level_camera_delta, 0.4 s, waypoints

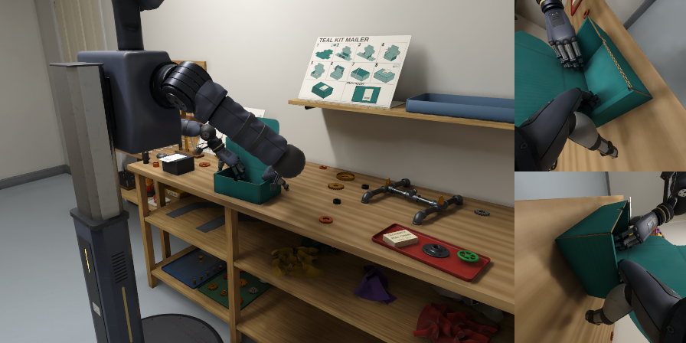R 80 561 1413, 36 77 53, -83 0 56, 70, tips 15 5 125, 21 89 125, 4 90 125, -13 90 122, -27 92 108. L -129 562 1535, 0 95 31, -89 -14 43, 94, tips 15 8 124, 21 -102 125, 4 -101 125, -13 -102 122, -28 -100 104. Base. Camera 1381, 0 33 94, 100 1 0

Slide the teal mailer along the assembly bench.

R500500500t500500499i500501500m500500500r500500500l500501500 L500500500500500500499t500500500i501501500m500500500r500500500l500499500 B511500500
